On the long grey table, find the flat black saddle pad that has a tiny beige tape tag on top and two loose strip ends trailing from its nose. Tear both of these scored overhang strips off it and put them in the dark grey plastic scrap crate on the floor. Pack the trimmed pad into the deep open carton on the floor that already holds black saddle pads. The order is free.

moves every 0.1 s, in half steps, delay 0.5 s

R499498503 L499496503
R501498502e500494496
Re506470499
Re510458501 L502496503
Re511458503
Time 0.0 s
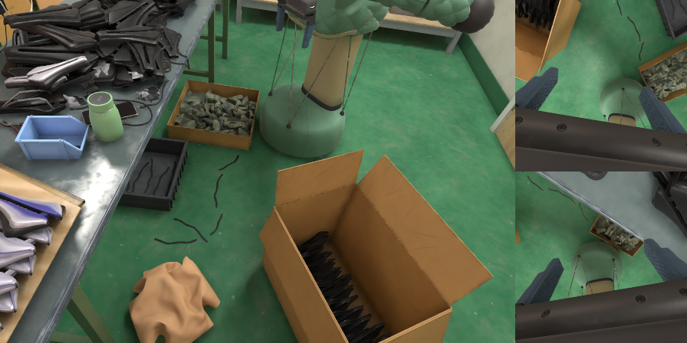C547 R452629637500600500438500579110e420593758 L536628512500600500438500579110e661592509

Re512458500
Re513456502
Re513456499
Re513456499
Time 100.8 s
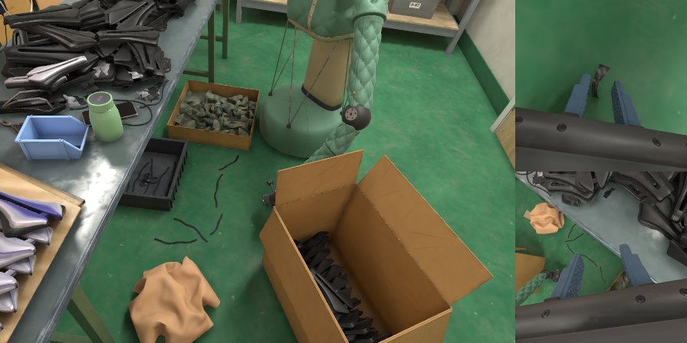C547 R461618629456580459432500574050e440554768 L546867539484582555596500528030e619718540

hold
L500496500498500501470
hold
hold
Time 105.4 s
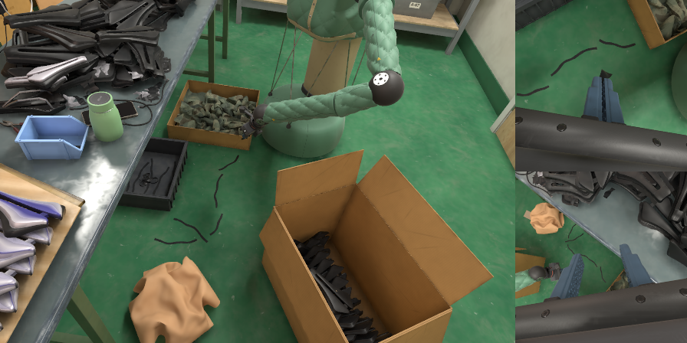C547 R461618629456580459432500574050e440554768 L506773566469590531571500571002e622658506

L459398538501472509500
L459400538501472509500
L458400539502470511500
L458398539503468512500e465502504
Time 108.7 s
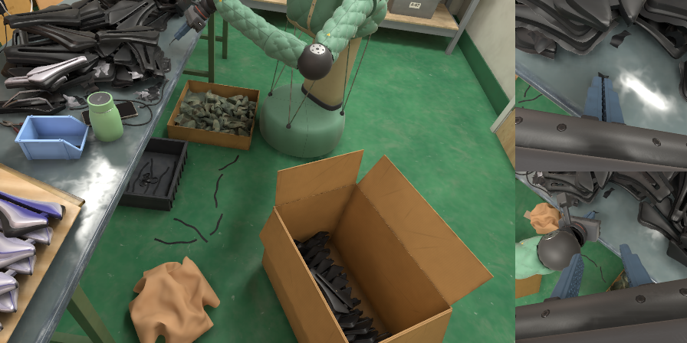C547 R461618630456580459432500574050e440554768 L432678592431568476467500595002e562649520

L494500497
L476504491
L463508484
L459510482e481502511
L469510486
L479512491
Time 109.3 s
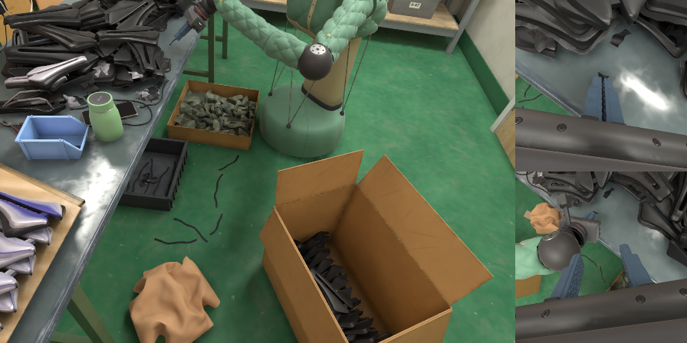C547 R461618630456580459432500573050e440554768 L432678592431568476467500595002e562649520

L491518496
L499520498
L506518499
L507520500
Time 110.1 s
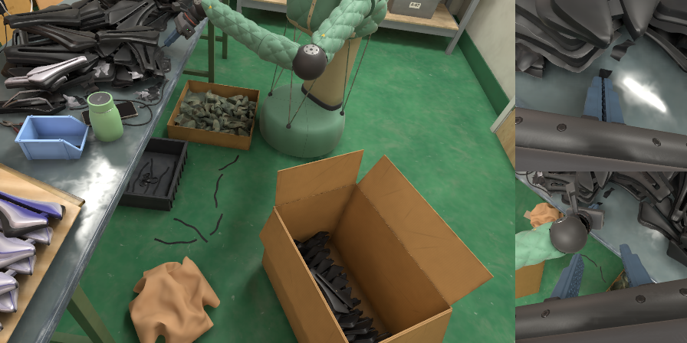C547 R461618630456580459432500573050e440554768 L422685588431568476467500595002e558652523

hold
hold
hold
hold
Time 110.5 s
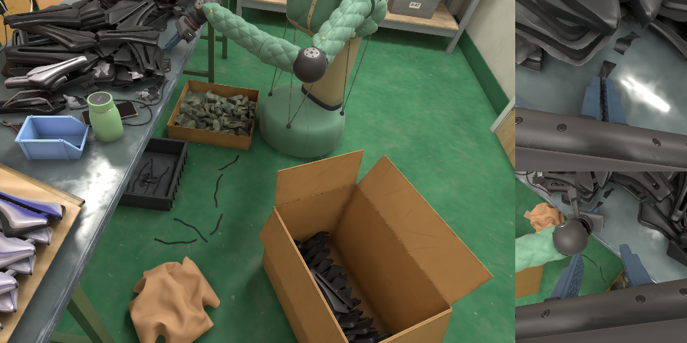C547 R461618630456580459432500574050e440554768 L422688588431568476468500595025e559654523

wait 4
L508488502
L520474507
L531462510e508482491
L537458511
L541456511501500497535
L545458511501500495500
L556456509504500491500
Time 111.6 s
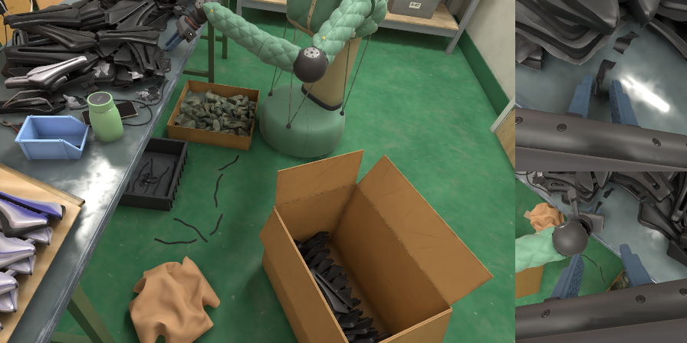C547 R461618630456580459432500573050e440554768 L424685589431568476467500595025e559653522

L572454509506500487500e527468479
L583450507506500483500
L587448507505500481500
L588448509507500480500
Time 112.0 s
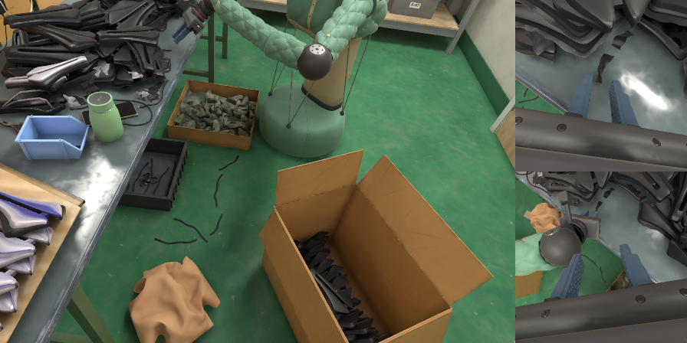C547 R461618630456580459432500573050e440554768 L432677591432570476467500595045e562648519

L587450507508500482500
L580454507506500483500
L569460504505500485500e525472488
L547472505505500488500
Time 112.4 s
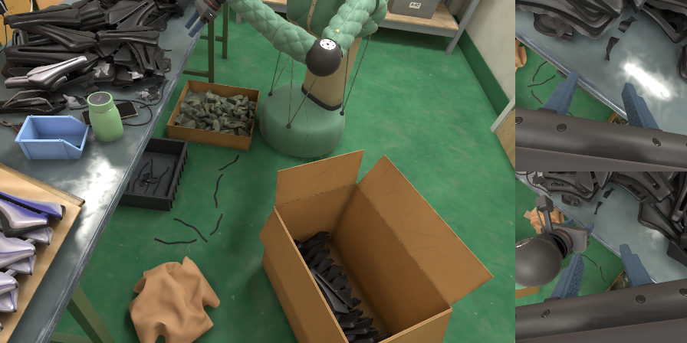C547 R461618630456580459432500573050e440554768 L449667593441578479468500595060e568640515

L522486501
L507494500
hold
hold
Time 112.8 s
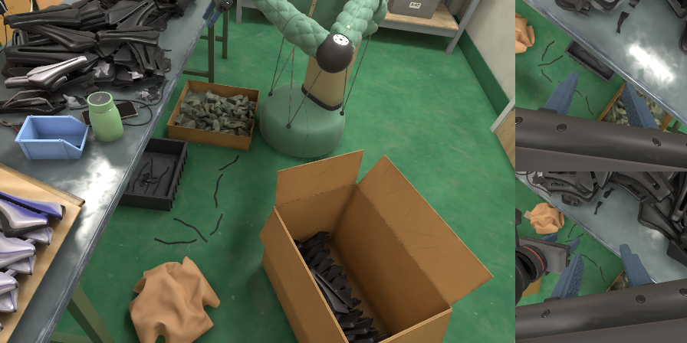C547 R461618630456580459432500573050e440554768 L465658594450585483468500595060e575634511

hold
hold
hold
hold
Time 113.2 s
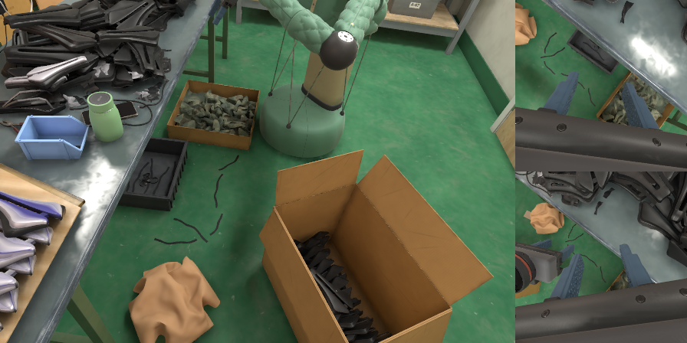C547 R461618630456580459432500573050e440554768 L468656594453587484468500595060e576632511

hold
hold
hold
hold
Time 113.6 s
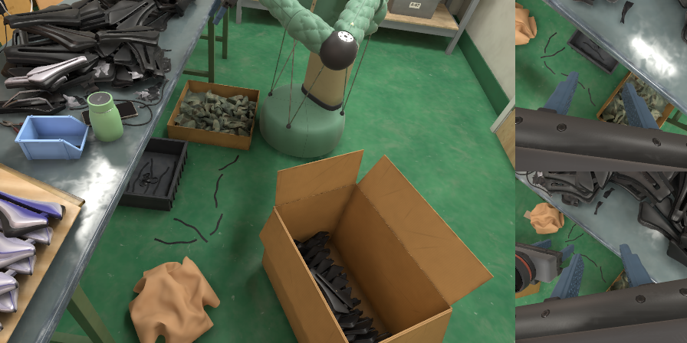C547 R461618630456580459432500573050e440554768 L468656594453587484468500595060e576632511

hold
hold
hold
hold
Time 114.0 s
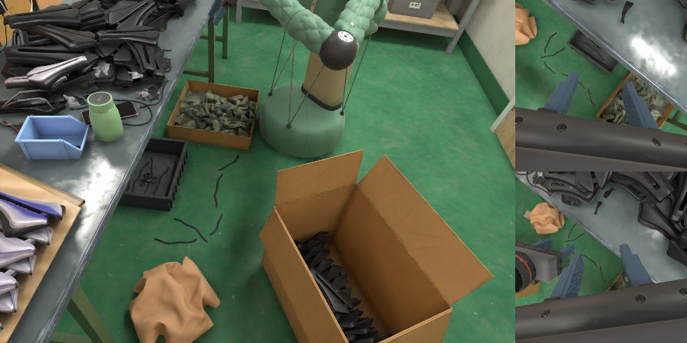C547 R461618630456580459432500573050e440554768 L468656594453587484468500595060e576632511

done
